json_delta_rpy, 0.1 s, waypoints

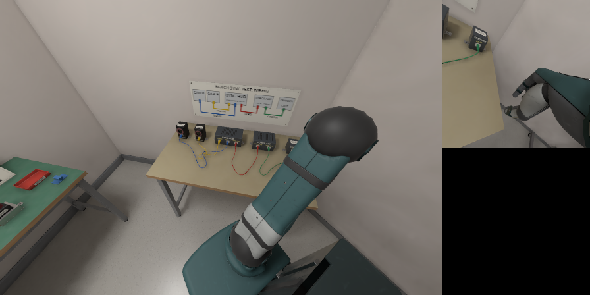R 106 -498 172, 1 -5 -100, 5 -100 5, 15, tips 15 26 125, 15 68 125, 7 43 74. Base. Head -32 44. Camera 9 129 810, 60 -38 -70, -54 -84 0

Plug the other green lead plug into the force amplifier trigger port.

{"arm": {"position": {"x": -1.2, "y": 0.2, "z": -0.4}, "rotation": {"roll": 0.1, "pitch": -0.2, "yaw": -0.1}, "thumb": {"thumb_x": 0.7, "thumb_y": 0.2, "thumb_z": 0.0}, "index": {"index_x": -0.1, "index_y": 0.5, "index_z": 0.0}, "middle": {"middle_x": 0.0, "middle_y": 0.0, "middle_z": 0.1}}, "base": {"forward": -1.0, "left": 0.0, "turn_left": 0.0}, "head": {"pan": -0.4, "tilt": -0.2}}
